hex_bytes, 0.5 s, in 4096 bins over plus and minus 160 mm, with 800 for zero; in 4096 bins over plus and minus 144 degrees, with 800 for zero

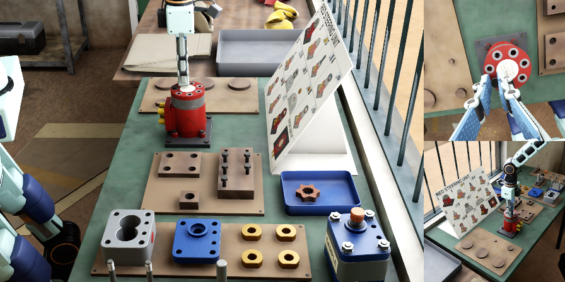R -81 558 1182, 0 100 0, 5 0 -100, 13. Base. Camera 1527, -1 53 85, 100 2 0

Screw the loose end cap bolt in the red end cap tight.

8048047FE802802801CB8800800800
